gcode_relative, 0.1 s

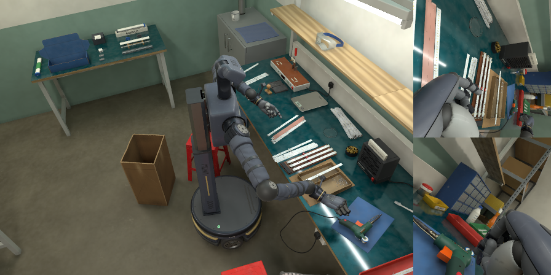R 543 -579 856, 46 -49 -74, 51 -54 67, 0, tips 21 44 80, 17 47 124, 6 44 74, -10 41 66, -22 38 59. L 367 110 958, 11 -99 8, -79 -3 62, 56, tips 15 2 124, 15 -95 126, 6 -44 74, -10 -40 66, -21 -39 59. Base. Camera -104 -1379 2293, 1 72 -70, 99 -11 -10

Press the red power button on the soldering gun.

T1 G91 G1 X0.0 Y0.0 Z3.1
T2 G91 G1 X0.0 Y0.0 Z0.0 A0.0 B0.0 C0.0 S56.6
